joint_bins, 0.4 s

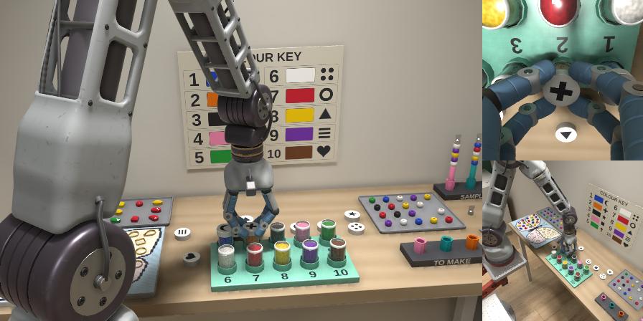R joints 38 19 130 -2 31 -125, 620 -255 62, 0 -2 -100, 3 100 -2, 10, tips 20 -13 145, 18 13 145, -18 13 144, -18 -15 145. Torso joints 345. Camera -156 -170 537, 92 -8 -39, -10 -99 -3

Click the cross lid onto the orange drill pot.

128 128 128 128 129 128 50 127 120 129 128 136 129 128 136 129 128 120 130 128
